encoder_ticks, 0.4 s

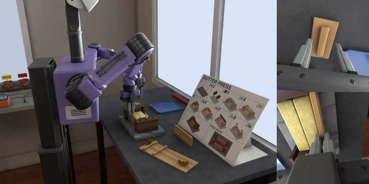R joints 128 4 64 120 100 64 -22, 293 43 83, 0 0 -100, -97 -23 0, 9. L joints 148 83 25 135 -60 -98 1, 360 307 69, -1 0 -100, 97 23 -1, 46. Torso joints 728. Base. Camera 163 -1246 651, 13 93 -33, 99 -14 -3
3506,2092,2776,3416,3183,2779,1798,9,3736,2991,2335,3579,1363,936,2062,46,728,0,0,2048

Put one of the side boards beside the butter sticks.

3500,2087,2770,3415,3176,2772,1806,0,3734,2990,2334,3578,1361,939,2060,46,729,0,0,2048
